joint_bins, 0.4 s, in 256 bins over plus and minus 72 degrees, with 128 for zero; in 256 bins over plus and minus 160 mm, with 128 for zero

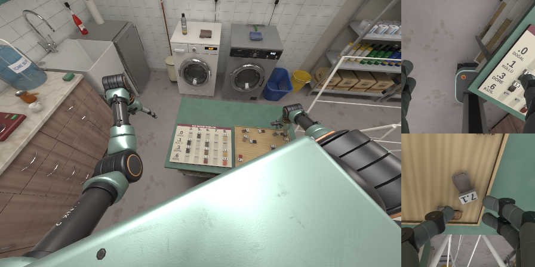R joints -5 51 58 41 -61 0, 321 -707 64, -2 -28 -96, 94 -32 7, 34, tips 0 -26 145, 12 25 147, -12 25 146. L joints 44 -17 60 -12 -105 99, 615 91 252, 0 0 -100, 0 -100 0, 126, tips 0 75 145, 12 -74 147, -12 -74 147. Torso joints 945. Base. Head -24 60. Camera 115 -31 829, 45 -20 -87, -41 -91 0

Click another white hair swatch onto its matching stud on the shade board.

131 127 123 127 130 121 69 128 128 128 128 128 128 128 128 128 128 128 128 128 128 128 255 128 128 128 128 128 128 128 128 128 128 128 128 128 128 128
